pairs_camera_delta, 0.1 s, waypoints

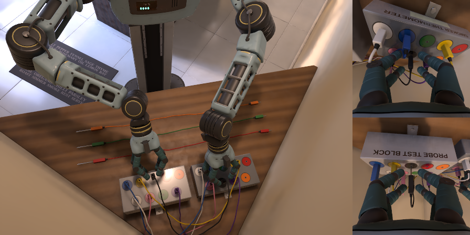R -75 164 786, 17 91 38, 95 -25 18, 25, tips 19 -21 131, 19 21 131, -19 17 130, -19 -18 130. L 145 184 824, 18 75 64, 89 -40 23, 31, tips 19 21 131, 19 -27 133, -19 -22 131, -19 21 131. Base. Camera 906, 5 -42 -91

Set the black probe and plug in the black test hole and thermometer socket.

R: position x=+0 y=-5 z=-13 rotation rx=+0.4 ry=+0.0 rz=+0.0 grip=-1 thumb thumb_x=+0 thumb_y=+0 thumb_z=+0 index index_x=+0 index_y=+0 index_z=+0 middle middle_x=+0 middle_y=+3 middle_z=+2 ring ring_x=+0 ring_y=-2 ring_z=+1 | L: position x=+0 y=-1 z=-3 rotation rx=+0.2 ry=-0.4 rz=+0.5 grip=+1 thumb thumb_x=+0 thumb_y=+0 thumb_z=+0 index index_x=+0 index_y=+1 index_z=+0 middle middle_x=+0 middle_y=+1 middle_z=+0 ring ring_x=+0 ring_y=+0 ring_z=+0 | base forward=+1 left=+0 turn_left=+0.0
